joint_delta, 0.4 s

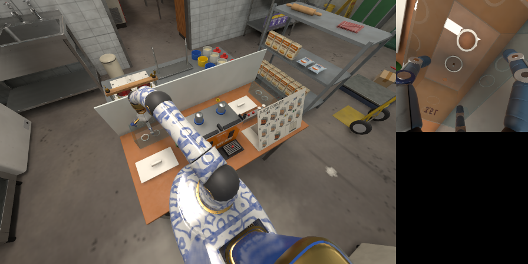R joints -10 70 5 56 -5 54 15, 658 131 96, 0 0 -100, 100 -1 0, 142, tips 0 -72 145, 79 40 142, -81 41 141. Torso joints 587. Base. Camera 2 117 878, 47 -27 -84, -49 -87 0

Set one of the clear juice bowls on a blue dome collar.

R501411491568510517533500t500473488i507519491m493519490
